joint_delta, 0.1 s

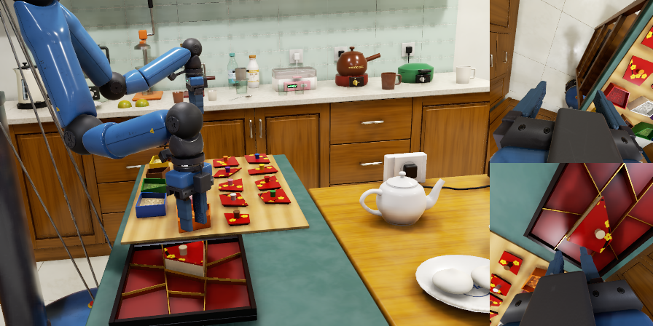R joints 52 11 97 0 -108 5, 342 -550 94, 0 1 -100, -83 -56 -1, 34. L joints 10 24 92 0 -115 -10, 554 292 170, 0 1 -100, 0 -100 -1, 94. Torso joints 694. Base. Camera 156 -1511 531, 29 91 -31, 95 -32 -5

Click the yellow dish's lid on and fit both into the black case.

R500498504500499499500 L502498504502499499500 B504550539
